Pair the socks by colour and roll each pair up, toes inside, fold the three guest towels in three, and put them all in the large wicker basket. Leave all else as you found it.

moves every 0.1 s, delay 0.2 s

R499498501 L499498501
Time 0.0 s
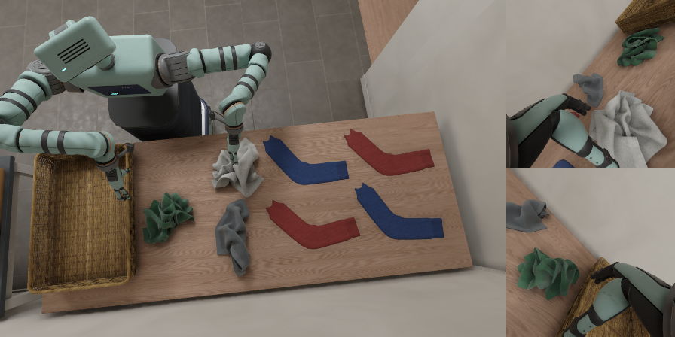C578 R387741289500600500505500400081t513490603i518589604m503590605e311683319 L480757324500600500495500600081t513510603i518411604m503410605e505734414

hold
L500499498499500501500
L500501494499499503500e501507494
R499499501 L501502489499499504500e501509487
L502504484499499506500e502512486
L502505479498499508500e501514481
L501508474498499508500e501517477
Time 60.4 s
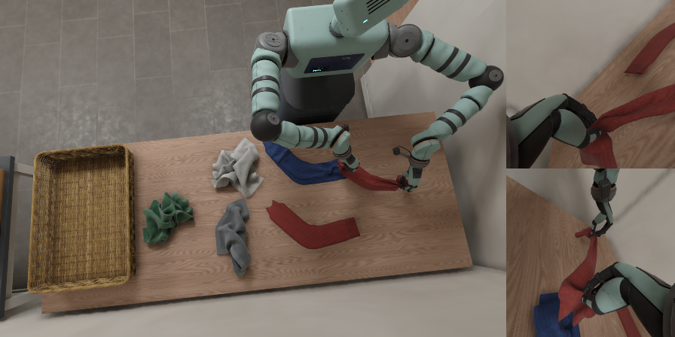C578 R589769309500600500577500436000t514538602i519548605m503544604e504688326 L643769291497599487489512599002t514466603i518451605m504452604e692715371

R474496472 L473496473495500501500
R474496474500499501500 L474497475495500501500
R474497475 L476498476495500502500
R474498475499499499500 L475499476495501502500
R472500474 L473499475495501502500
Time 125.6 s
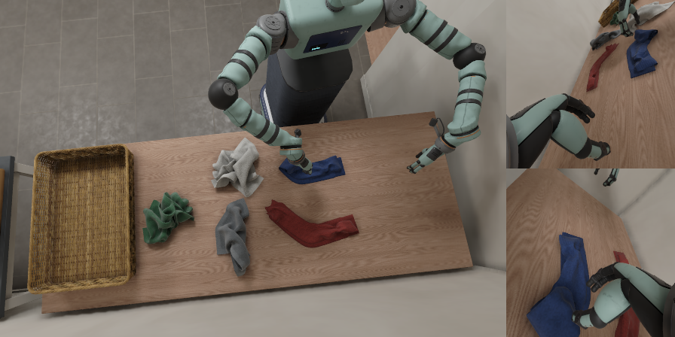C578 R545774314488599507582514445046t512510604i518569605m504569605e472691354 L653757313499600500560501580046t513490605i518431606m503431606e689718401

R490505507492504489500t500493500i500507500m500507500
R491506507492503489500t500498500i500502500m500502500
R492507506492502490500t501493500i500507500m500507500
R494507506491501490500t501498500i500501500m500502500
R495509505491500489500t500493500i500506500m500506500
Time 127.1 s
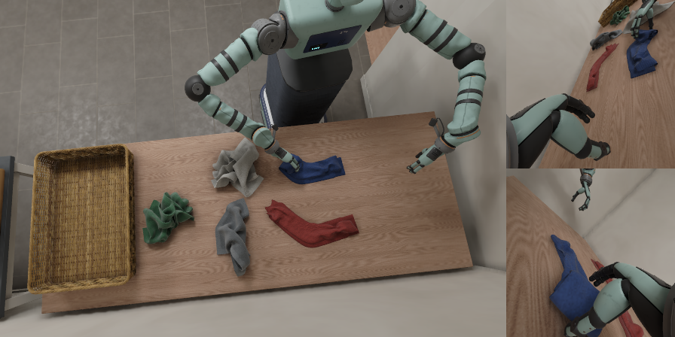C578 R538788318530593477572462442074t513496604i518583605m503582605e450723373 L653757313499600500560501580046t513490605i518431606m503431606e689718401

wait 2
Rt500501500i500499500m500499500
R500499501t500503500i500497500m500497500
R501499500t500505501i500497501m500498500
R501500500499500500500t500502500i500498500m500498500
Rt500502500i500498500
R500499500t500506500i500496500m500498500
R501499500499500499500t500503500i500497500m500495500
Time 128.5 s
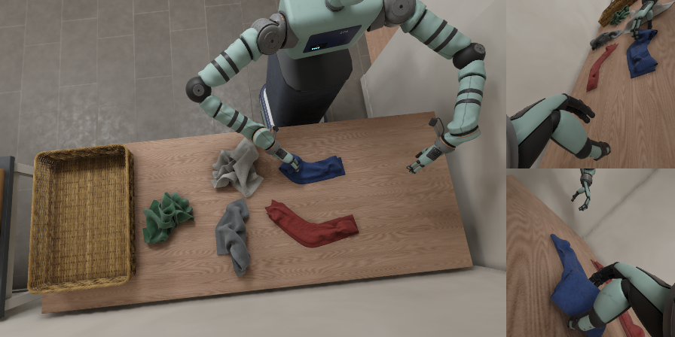C578 R539788317530592475572461442056t513506605i518573606m503576605e450725373 L653757313499600500560501580046t513490605i518431606m503431606e689718401

Rt499500500i500501500m500498500
Rt500505500i500497500m500499500
R500499501t500510499i500493499m500497499
R500499501499500499500t501514498i500490499m500496499
R500499501t501513498i500491499m500494499
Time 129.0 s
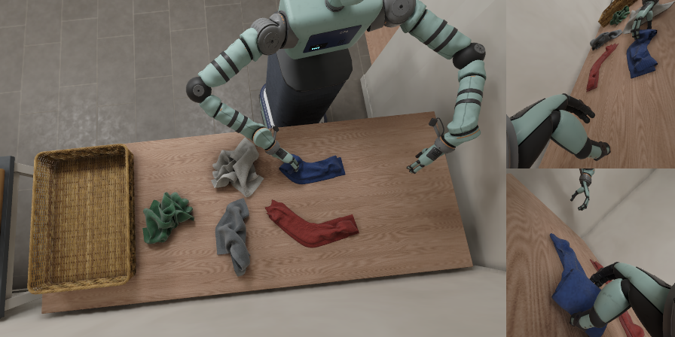C578 R539789317531592474571460442047t513511605i518569605m504571605e450726374 L653757313499600500560501580046t513490605i518431606m503431606e689718401

R500500501t501511498i500492499m500493500
Rt500509499i500493499m500493500
R500499501499500499500t500507499i500494499m500494500
Rt500506499i500494499m500494499
Rt500505499i500495500m500495500
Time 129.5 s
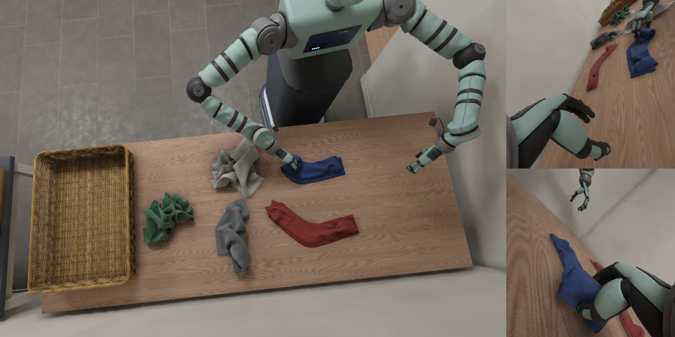C578 R539789317532591473570458443020t513526603i518557604m504562604e450728375 L653757313499600500560501580046t513490605i518431606m503431606e689718401

R500499501t500505499i500495500m500495500
Rt500505499i500495499m500496500
R500499501499500499500t500505499i500495499m500496500
Rt500506499i500495499m500496500
Ri499495499
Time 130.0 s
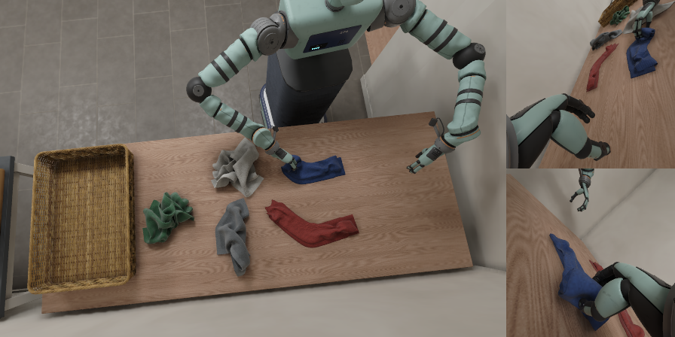C578 R539789317533590472570457443011t513530602i518552604m504555604e449729375 L653757313499600500560501580046t513490605i518431606m503431606e689718401

R500499501
Rt500503499i500496499
Rt500501500i500497500
Rt500499500i500498500m500499500
Rt500498501i500499500
hold
Rt500499501
Ri500500501
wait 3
Ri500499499
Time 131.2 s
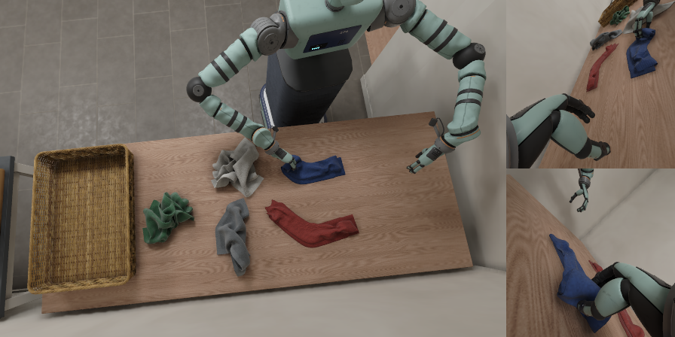C578 R539789317533590472570457443013t513527604i518552605m504553605e449730375 L653757313499600500560501580046t513490605i518431606m503431606e689718401

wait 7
Ri500499500m500498500
R500498501501499501500t500503499m500499500
R501498500502499502500t500507498i500496499m500499500
R501497500502500502500t501511497i500494498m500498499
R501497500503500503500
R502496500504499505500
R503495499505499506500i499495498m500498499
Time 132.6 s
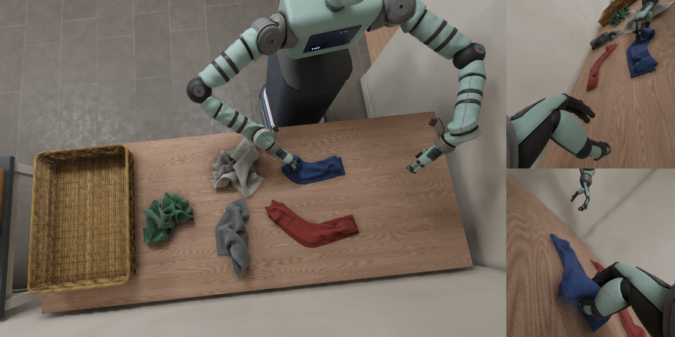C578 R539789317530592476572461442009t513530604i518551605m504552605e451725372 L653757313499600500560500580046t513490605i518431606m503431606e689718401

R504494499506499508500
R505492499508498510500
R506491498510496512500
R506491497510496513500i500495499e536449471
R506492498510496513500m500498500
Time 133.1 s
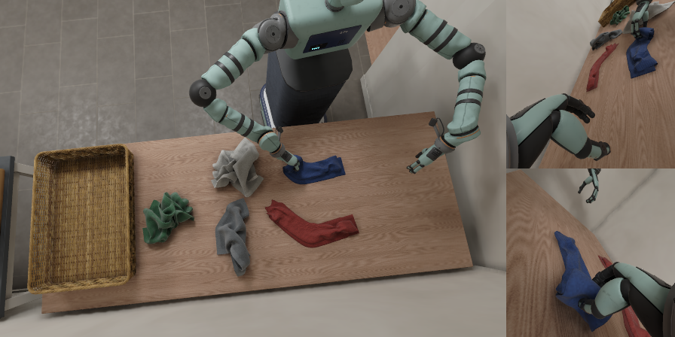C578 R541787316515598490579482441008t513530604i517550604m503552604e460708361 L653757313500600500560500580046t513490605i518431606m503431606e689718401

R506492498509496513500
R505493498507497512500t500508497
R503495499506498510500i500494498m500498499e552463487
R503496498505498509500e540479491
R505496497505498510500
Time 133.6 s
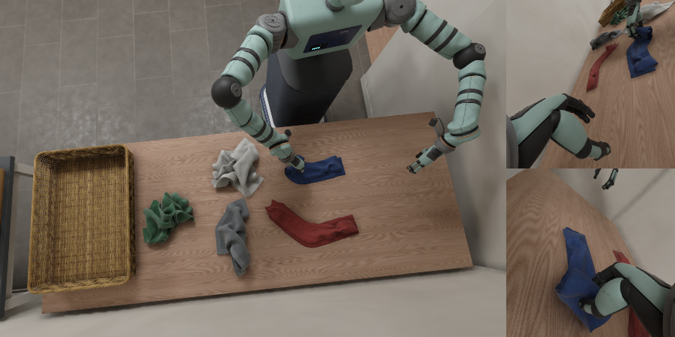C578 R543784315493600505584508446008t513530604i517550605m503551605e484683350 L653757313499600500560501580046t513490605i518431606m503431606e689718401

R506497498507497511500
R506498499508496511500e503519492
R506497499507496512500e507516491
R507497498507496512500m500498500
R507497498507496512500
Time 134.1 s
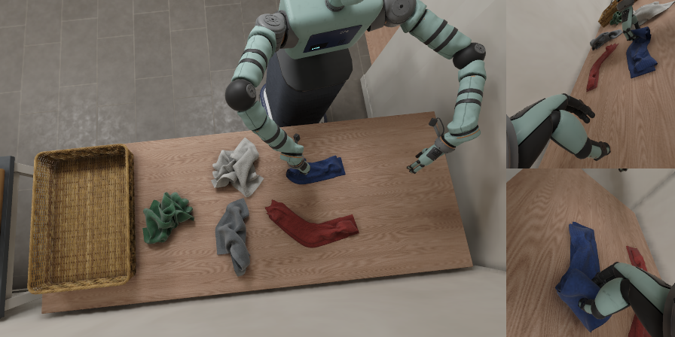C578 R546783313472595515583532454008t513530603i517550605m503551604e491686347 L653757313499600500560500580046t513490605i518431606m503431606e689719401

R507498498506496512500
R507499499505495512500
R506499499505495512500
R506500499505496512500
R506501499505496512500e524518494
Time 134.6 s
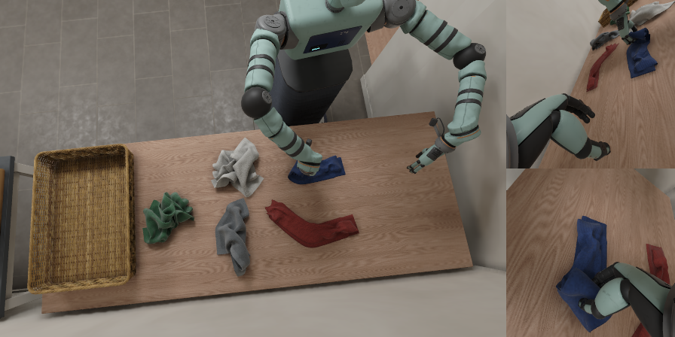C578 R549782312449583523576555466007t513530603i517550605m503551605e505689343 L653757313499600500560501580046t513490605i518431606m503431606e689719401

R506502499505495512500
R506503499505495512500
R506504500504495512500e528522497
R506504500504494513500e527524499
R506504500503494512500e528524500
